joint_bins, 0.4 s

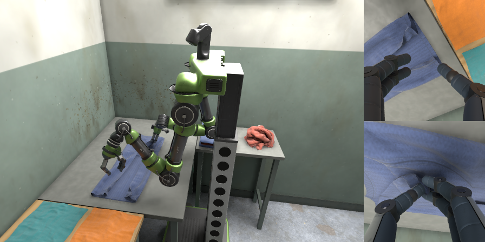R joints -18 -25 136 -46 -92 -90, 375 -226 885, 35 0 -94, -24 97 -9, 0, tips 0 -5 145, 12 5 147, -12 2 147. L joints 2 5 140 -31 -112 -153, 426 287 1022, 1 0 -100, 64 77 0, 40, tips 0 29 145, 12 -28 147, -12 -28 146. Torso joints 613. Base. Camera -32 1111 1760, 13 -88 -46, -99 -15 2

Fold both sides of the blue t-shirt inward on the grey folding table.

117 110 125 119 145 161 0 128 128 128 128 128 128 128 128 128 128 128 128 128 128 128 82 128 128 128 128 128 128 128 128 128 128 128 128 128
